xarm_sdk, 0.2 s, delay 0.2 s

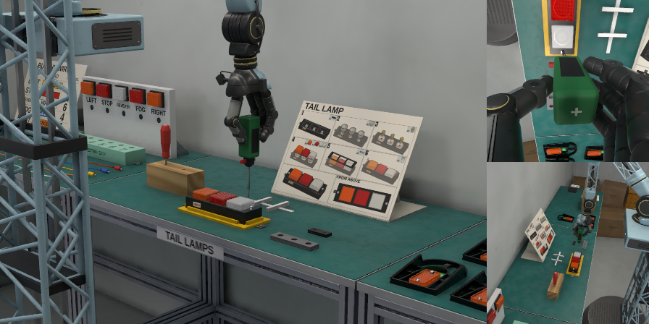R 451 -195 244, 8 0 -100, 100 -3 8, 36, tips 0 -28 175, 30 28 178, 0 31 178, -30 17 175. Camera -1049 -1587 669, 71 67 -24, 69 -73 0
arm.set_servo_cartesian([451.2, -195.4, 243.7, 175.2, -0.2, 88.4])
arm.set_gripper_position(202)
arm.move_thumb(0.0, -28.4, 175.2)
arm.move_index(30.3, 27.9, 177.9)
arm.move_middle(0.0, 31.1, 178.3)
arm.move_ring(-30.3, 16.6, 174.8)

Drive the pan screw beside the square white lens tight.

arm.set_servo_cartesian([448.9, -206.5, 244.1, 175.2, 0.0, 88.4])
arm.set_gripper_position(119)
arm.move_thumb(0.0, -9.8, 168.4)
arm.move_index(30.3, 14.9, 174.0)
arm.move_middle(0.0, 15.0, 174.2)
arm.move_ring(-30.3, 16.2, 174.7)
